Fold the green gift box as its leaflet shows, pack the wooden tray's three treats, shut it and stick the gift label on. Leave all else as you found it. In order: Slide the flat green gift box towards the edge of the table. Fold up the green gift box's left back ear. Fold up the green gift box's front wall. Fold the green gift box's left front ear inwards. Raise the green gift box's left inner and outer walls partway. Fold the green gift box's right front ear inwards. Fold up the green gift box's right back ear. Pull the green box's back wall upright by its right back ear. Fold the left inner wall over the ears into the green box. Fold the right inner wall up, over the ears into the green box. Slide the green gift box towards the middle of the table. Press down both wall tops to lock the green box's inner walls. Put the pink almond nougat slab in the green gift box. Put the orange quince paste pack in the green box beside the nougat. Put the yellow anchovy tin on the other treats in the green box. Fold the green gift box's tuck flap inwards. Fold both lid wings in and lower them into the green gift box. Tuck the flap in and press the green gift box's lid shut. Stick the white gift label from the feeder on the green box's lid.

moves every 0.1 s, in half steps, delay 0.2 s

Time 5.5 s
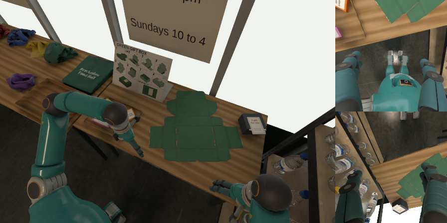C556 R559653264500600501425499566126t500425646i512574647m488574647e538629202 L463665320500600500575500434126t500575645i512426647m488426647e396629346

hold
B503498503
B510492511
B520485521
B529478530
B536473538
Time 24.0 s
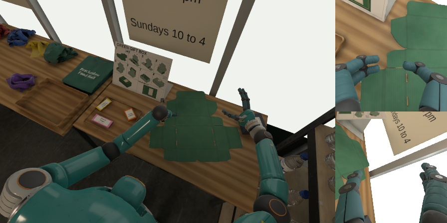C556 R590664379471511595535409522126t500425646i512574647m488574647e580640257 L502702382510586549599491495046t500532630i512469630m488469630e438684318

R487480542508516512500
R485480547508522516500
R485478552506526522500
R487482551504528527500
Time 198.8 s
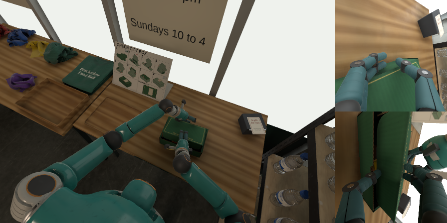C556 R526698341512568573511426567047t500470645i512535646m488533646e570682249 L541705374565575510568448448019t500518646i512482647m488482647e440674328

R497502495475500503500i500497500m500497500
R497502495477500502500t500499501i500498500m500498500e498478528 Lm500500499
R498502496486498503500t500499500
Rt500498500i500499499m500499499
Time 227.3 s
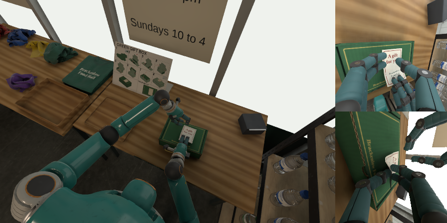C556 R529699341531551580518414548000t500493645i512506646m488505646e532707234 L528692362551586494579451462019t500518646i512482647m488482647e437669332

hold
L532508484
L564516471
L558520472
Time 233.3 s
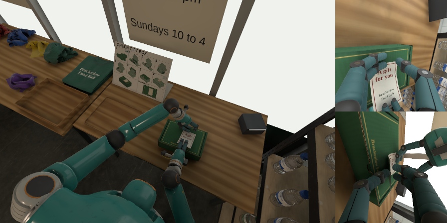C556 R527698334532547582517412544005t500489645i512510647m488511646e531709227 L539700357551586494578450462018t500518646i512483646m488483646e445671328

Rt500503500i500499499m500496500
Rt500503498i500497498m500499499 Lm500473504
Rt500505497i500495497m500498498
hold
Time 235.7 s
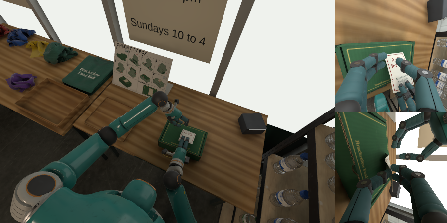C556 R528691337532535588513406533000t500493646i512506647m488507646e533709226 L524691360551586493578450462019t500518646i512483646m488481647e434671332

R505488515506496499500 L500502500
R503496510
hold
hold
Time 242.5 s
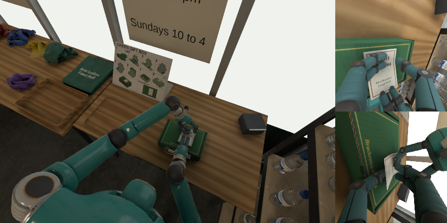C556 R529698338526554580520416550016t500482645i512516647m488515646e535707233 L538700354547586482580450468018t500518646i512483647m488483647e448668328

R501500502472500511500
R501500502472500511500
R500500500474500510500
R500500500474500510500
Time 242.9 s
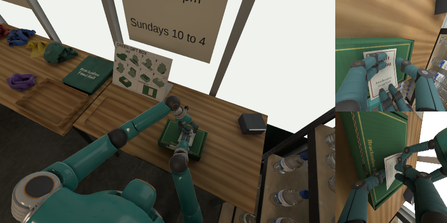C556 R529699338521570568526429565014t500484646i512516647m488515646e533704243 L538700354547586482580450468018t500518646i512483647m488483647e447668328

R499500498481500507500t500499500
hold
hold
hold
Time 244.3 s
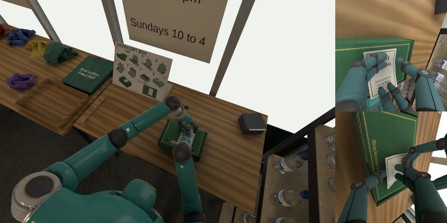C556 R528699338516583554531444577015t500483645i512516647m488515646e532700252 L538700354547586482580450468018t500518646i512483647m488482647e447668328

R491500482504500498500
R495500489
hold
hold
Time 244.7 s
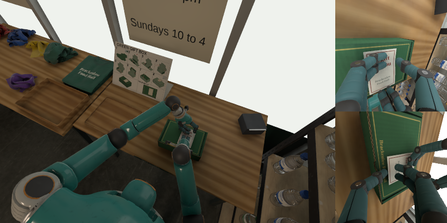C556 R527700334516583554531444577015t500483645i512516647m488515646e531701250 L538700354547586482580450468018t500518646i512483647m488482647e447668328

R517482480 L496510500i500483503
R537462457 L496498500
R559462453 L496488502i500484503
R574474460 L496482502i500488503m500493502
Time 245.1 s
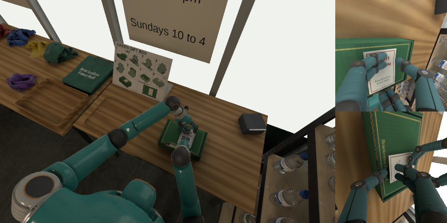C556 R528698332516583554531444577015t500483645i512516647m488515646e532701249 L538700354547586482580450468019t500518646i512482647m488482647e448668328

R583482469 L498486501i500494501m500501500
R585484474 L497494495i500505499m500508498
R589488481 L487496469i500513497m500510497
R582490486 L477496444i500513497
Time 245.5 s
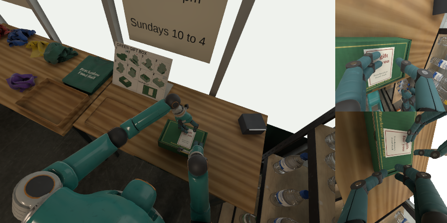C556 R543691323516582554531444577015t500483645i512516647m488515646e540701246 L538697354547587482581450468031t500518646i512468650m488472650e448667329

R552494492 L480498445
L486502462
L491512478e485514496
L493522486i500501500m500501500
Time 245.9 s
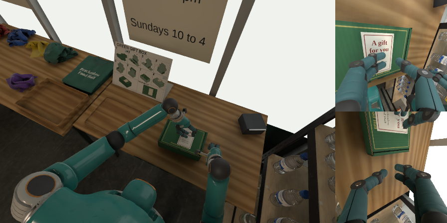C556 R559688320516583554531444577015t500483645i512516647m488515646e548700243 L534695345547587482580450468020t500518646i512481647m488482647e443673327

L496532491
L497536495
L498524496
L499512498
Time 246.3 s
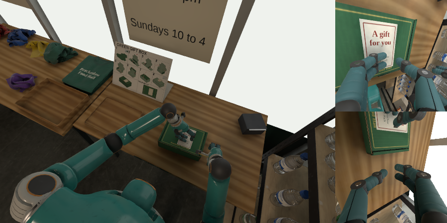C556 R559688320516583554531444577015t500483645i512516647m488515646e548699243 L532699341547587482581450468019t500518646i512482647m488483647e441676326

hold
Li500497501m500497501
Li500496501
Li500495502m500496501
hold
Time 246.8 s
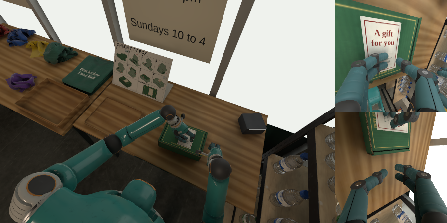C556 R559688320516583554531444577015t500483645i512516647m488515646e548700243 L532701341547587482581450468016t500518646i512486645m488485646e440677325

Li500494502m500495502
Lm500495502
Li500493503m500494502
Li500493503m500494502
R502500499 Li500492503
Lm500494502
Li500492503m500493502
hold
Li500491503
Rt500491500i500508500m500509500 L499494498502500499500t500508500i500482502m500484502
Rt500483500i500517500m500517500 L499464498505500497500t500516500i500471501m500473501
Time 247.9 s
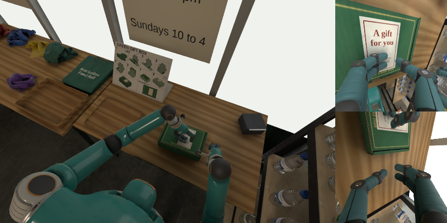C556 R559688319516583554531444577015t500483645i512516647m488515646e548700243 L532701341547587482580450468017t500518646i512484646m488484646e440677325

Rt500480500i500521500m500521500 L497448499509500496500t500519500i500466499m500468499
Rm500515500 L497452499512500497500i500484498m500485498
L493468499510500497500i500501499m500500499
Rt500497500 L487476502508500498500i500508500m500507500
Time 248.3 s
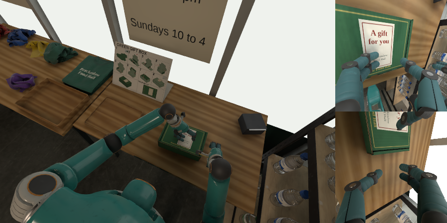C556 R559688319516583554531444577043t500469646i512530647m488530647e548700243 L532695341548586486579450466055t500532646i512460648m488461648e440676326

L478482506508500498500i500507500m500506500
L472484511508500498500i500504500
L462486514508500498500
L454488516508500498500
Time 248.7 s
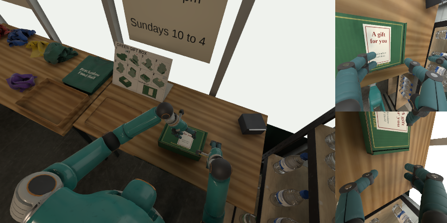C556 R559688319516583554531444577058t500462646i512538647m488537646e548700243 L529689342550586492579451462061t500539646i512460647m488461647e438675328

L447490519508500498500
L443488524508500498500
L434492525508500498500
L427494529508500498500e435504507
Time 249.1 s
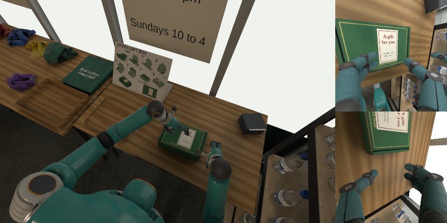C556 R559688319516583554531444577059t500462646i512538647m488537646e548700243 L520686345551586498578453459060t500539646i512462647m488462646e430677329

L421494530506500499500
L416494532506500499500
L408498536508500498500
L404500540508500498500
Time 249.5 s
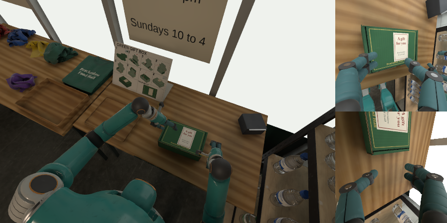C556 R559688319516583554531444577059t500462646i512538647m488537646e548700243 L505684352553585503577454457060t500539646i512462647m488462646e416678331

L424500531506500499500
L462500514
hold
hold
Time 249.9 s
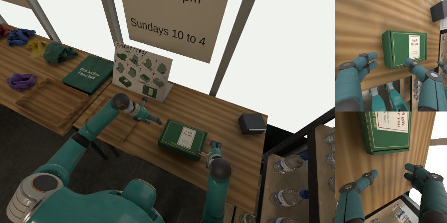C556 R559688319516583554531444577059t500462646i512538647m488537646e548700243 L486683359554584508577455454060t500539646i512462647m488462646e400679329

hold
hold
hold
hold
hold
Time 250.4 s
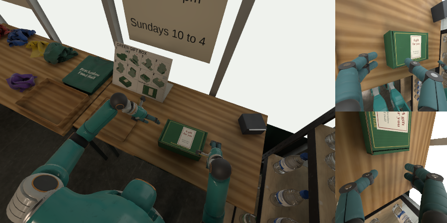C556 R559688319516583554531444577059t500462646i512538647m488537646e548700243 L485683360554584508577455454060t500539646i512462647m488462646e399679329

R497500499
hold
hold
hold
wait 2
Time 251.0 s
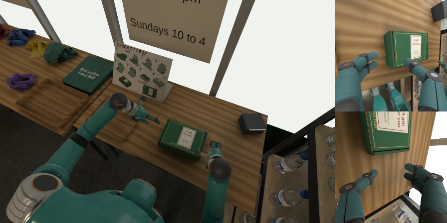C556 R558688319516583554531444577059t500462646i512538647m488537646e548700243 L485683360554584508577455454060t500539646i512462647m488462646e399679329

hold
hold
hold
hold
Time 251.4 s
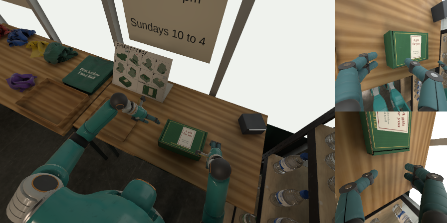C556 R558688319516583554531444577059t500462646i512538647m488537646e548700243 L485683360554584508577455454060t500539646i512462647m488462646e399679329

hold
hold
hold
hold
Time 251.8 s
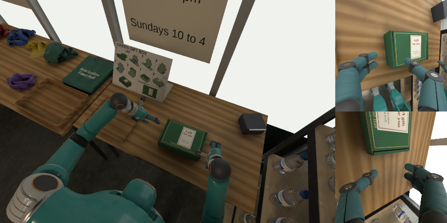C556 R558688319516583554531444577059t500462646i512538647m488537646e548700243 L485683360554584508577455454060t500539646i512462647m488462646e399679329

done
